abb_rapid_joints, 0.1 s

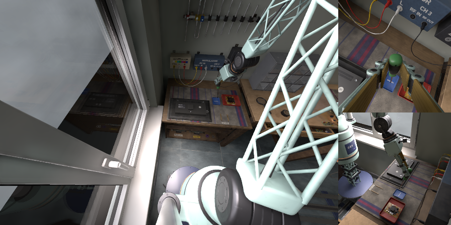R joints 12 38 125 -28 -14 -5, 800 -126 244, 49 1 -87, 33 -93 18, 32. Torso joints 211. Camera 49 216 882, 54 5 -84, 9 -100 0
MoveAbsJ [12.1,38.4,124.9,-28.5,-13.9,-5.1], vmax, fine, tool0;
g_MoveTo 32.1;
Set_torso [210.8];

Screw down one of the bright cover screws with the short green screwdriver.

MoveAbsJ [10.8,40.7,130.3,-16.5,-29.5,-2.7], vmax, fine, tool0;
g_MoveTo 0.0;
